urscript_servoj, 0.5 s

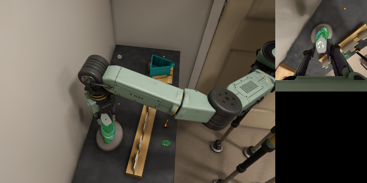R joints -54 105 85 60 79 102 42, 809 245 163, 0 0 -100, -77 -64 0, 33. Torso joints 609. Camera 634 617 840, 9 -60 -80, -99 -15 0
servoj([-0.9454, 1.8412, 1.4798, 1.0516, 1.3764, 1.7802, 0.7335])
rq_move(184)
set_torso([0.609])

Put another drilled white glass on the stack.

servoj([-0.9707, 1.7982, 1.4993, 1.1131, 1.3961, 1.7325, 0.7078])
rq_move(194)
